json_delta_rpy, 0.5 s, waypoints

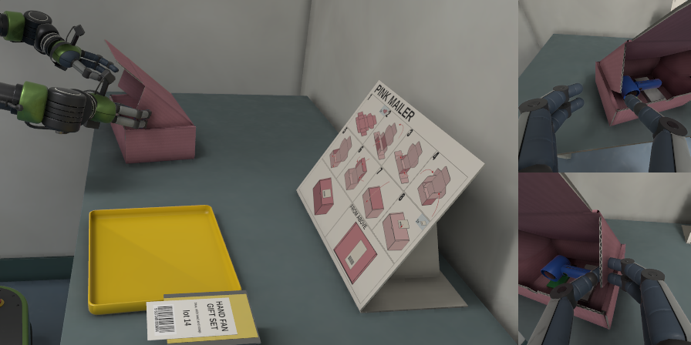R 533 -116 115, 89 33 -32, 35 -94 0, 0, tips 0 -5 144, 12 11 145, -12 10 143. L 492 156 129, 86 -29 -43, -32 -95 1, 58, tips 0 38 145, 12 -39 146, -12 -37 146. Base. Camera 312 -1374 584, 35 84 -43, 93 -35 9

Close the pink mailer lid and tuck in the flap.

{"right": {"position": {"x": 0.9, "y": 2.1, "z": -2.0}, "rotation": {"roll": -0.3, "pitch": 0.5, "yaw": 0.6}, "thumb": {"thumb_x": 0.0, "thumb_y": 15.5, "thumb_z": -9.0}, "index": {"index_x": 0.0, "index_y": -20.0, "index_z": -7.0}, "middle": {"middle_x": 0.0, "middle_y": -4.2, "middle_z": -1.6}}, "left": {"position": {"x": -30.0, "y": 18.3, "z": 99.4}, "rotation": {"roll": 3.6, "pitch": 20.5, "yaw": 2.8}, "grip": 0.47, "thumb": {"thumb_x": 0.0, "thumb_y": 1.2, "thumb_z": 0.0}, "index": {"index_x": 0.0, "index_y": 0.7, "index_z": 0.0}, "middle": {"middle_x": 0.0, "middle_y": -0.6, "middle_z": -0.1}}, "base": {"forward": 0.0, "left": 0.1, "turn_left": 0.0}}
